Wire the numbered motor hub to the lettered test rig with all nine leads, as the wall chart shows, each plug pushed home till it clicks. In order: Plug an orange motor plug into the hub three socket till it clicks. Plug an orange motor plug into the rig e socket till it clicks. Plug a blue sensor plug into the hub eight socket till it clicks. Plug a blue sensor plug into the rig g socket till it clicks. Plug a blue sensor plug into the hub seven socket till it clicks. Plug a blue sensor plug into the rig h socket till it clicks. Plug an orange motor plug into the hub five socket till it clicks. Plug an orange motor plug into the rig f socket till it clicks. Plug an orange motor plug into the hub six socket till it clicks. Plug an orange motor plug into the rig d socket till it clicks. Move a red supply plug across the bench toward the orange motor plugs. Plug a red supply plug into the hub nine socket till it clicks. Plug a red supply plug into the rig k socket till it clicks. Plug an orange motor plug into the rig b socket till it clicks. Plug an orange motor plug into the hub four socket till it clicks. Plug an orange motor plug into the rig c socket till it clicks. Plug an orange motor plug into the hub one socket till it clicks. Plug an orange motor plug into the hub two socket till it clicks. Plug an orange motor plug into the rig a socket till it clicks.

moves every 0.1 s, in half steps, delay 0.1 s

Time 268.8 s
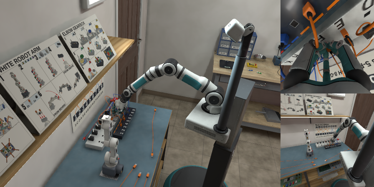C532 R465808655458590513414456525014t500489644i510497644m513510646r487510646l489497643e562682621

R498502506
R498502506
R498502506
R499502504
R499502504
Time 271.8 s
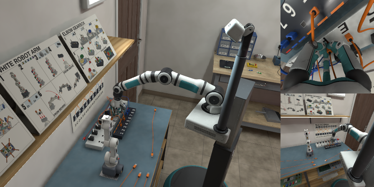C532 R466810655492600503404491528014t500489644i510497644m513510646r487511646l489497643e557700622

R504500500500500500500
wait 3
Rm493496497r507496497
Rt500499500i501500500m494498498r506498498l500500501
Rt500496501i504499501m497501499r504501499l496498502
R506500500t500492502i509497503m500505500r501505500l492497503
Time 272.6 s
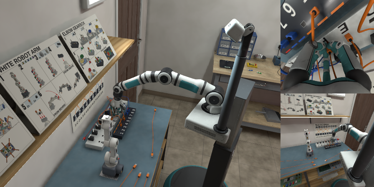C532 R466810655491600503404491528015t500487645i511496644m514510646r487511646l489496644e557700622

R509500499t500495502i506498503m498504501r502503501l494498503
R510500497t500492502i507498502m499506501r501506501l492498502
R510498497t500495501i503499500m497505500r502505500l495499501
R509498499t500491500i505498500m499508499r501507499l491498500
R509500499t500496500i501499500m497504499r502504499l495499500
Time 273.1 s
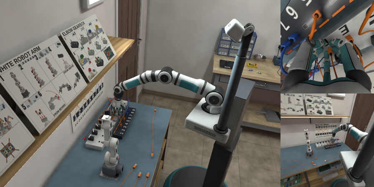C532 R468810655492600503404491528029t500477647i519494646m514518647r486518647l480493646e557698622

Rt500494499i504499500m499506499r500505499l492499500
Rt500492499i506498500m501507499r498507499l491498500
R492494503m502508499r497507499l490498500
R478492507500498500500t500494500m502506500
R473492509i498501499m501501500r499500500l497500500
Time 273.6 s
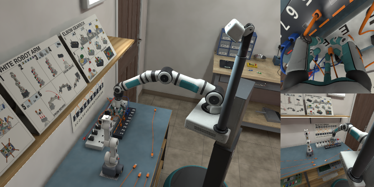C532 R466809655492600502404492527047t500468646i526492646m516527646r484526646l470490646e557701622

R476492508500498500500t500510496i484505493m493486494r508486494l515505494
R487492506t500522491i472509484m485474486r516475486l529510486
R497496501t500528486i467511476m480469477r520470477l536512477
Rt500518490i478507483m486479484r514480484l524508484
Rt500486508i512496507m509512509r491512509l489496507
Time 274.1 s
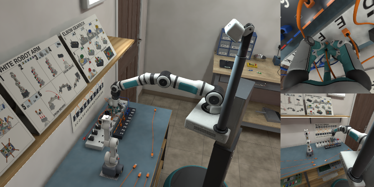C532 R462809656492600502404492526007t500486638i511496639m506508637r494509637l485495640e556707622

Rt500494505i498501501m502502504r499501504l502500501
Rt500505498i485505491m494491495r507490494l515505491
Rt500521488i472509478m484478481r516478480l528509479
Ri474509479r515479481l526509480
Rm486481483l526509481
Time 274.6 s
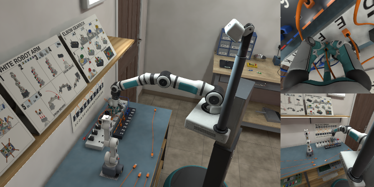C532 R462809656492600502404492526007t500486640i511496641m506509639r494509640l486495641e556707622

Rt500514491i474509480r513481483
hold
Ri474509479l526509480
hold
R504496501
hold
R506496500
hold
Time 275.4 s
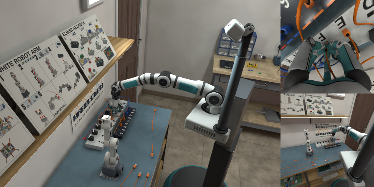C532 R462809656492600502404492526007t500486641i510496642m506508640r494509640l486495642e556706622

R504496501
hold
hold
hold
R504498501
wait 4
R504502500
R504506500
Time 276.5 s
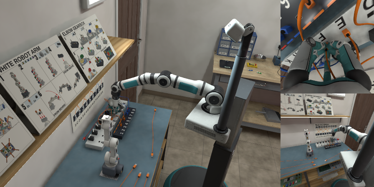C532 R462809656492600502404492526007t500486641i510496642m506508640r494509640l486495642e556706622

R506508500
R507512498
R509516499
R509518499
R509518499
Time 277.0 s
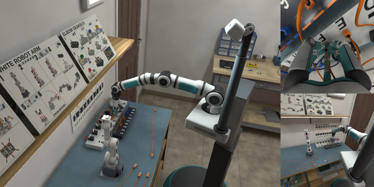C532 R462810656491600503404491526007t500487641i511497642m506509640r494509640l486496642e556706622

R509518499
R509516499
R511518500
hold
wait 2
R507508498500500500500t500514491i475508480m487481483r513481483l526508481
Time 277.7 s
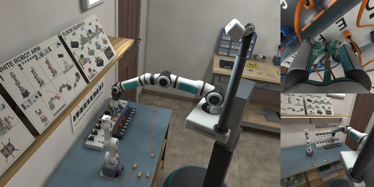C532 R462810656491600503404491526007t500487641i511497642m506509640r494509640l486496642e556707622

R504498500t500507497i485505490m493489492r507489492l516505490
Rt500495503i503499500m503503502r497503502l500500501
R504498501t500488506i513496505m509512506r491512506l490497505
R504498500t500487505i515495504m510513506r490513506l488496504
Ri515495504m509512505r491512505l489496504
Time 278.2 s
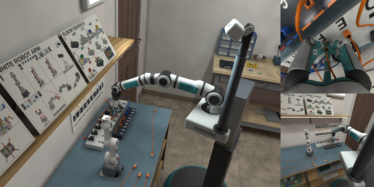C532 R462810656491600503404491526021t500479645i517495644m511514644r490514644l482494645e556706622

R503496499t500497501i506498502m503505502r496505502l495498502
R503494499m500501500r499501500l499500500
R502492501i498501500r500499500
R502492501
R504488501
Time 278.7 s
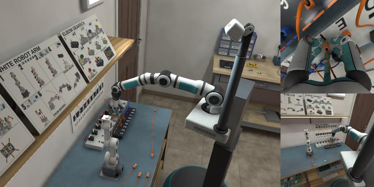C532 R462810656491600503404491526037t500473647i526492647m515522647r485521646l475492646e556705622

R504480500t500499499i501499499m501501500r499502500l499499500
R503470499t500495500i505498500m503504500r497505500l495498500
R505462498
R523450496t500496500r497504500
R540436492
